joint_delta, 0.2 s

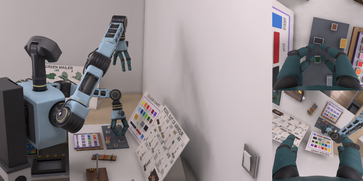R joints 142 -7 -125 32 -30 116 127, 474 -33 463, 0 0 -100, 0 100 0, 112, tips 19 -66 131, 19 66 131, -19 66 131, -19 -66 131. L joints 77 22 -83 67 97 -77 25, 541 39 41, -11 -34 -93, -95 31 0, 9, tips 19 13 131, 19 -13 131, -19 -15 132, -19 15 132. Torso joints 643. Base. Camera -627 -1516 931, 60 73 -31, 78 -63 2

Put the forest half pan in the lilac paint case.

R501500500501500500501500t500500500i500500500m500500500r500500500 L495608519681520511536501t500500500i500499500m500502500r500497499 B500500500
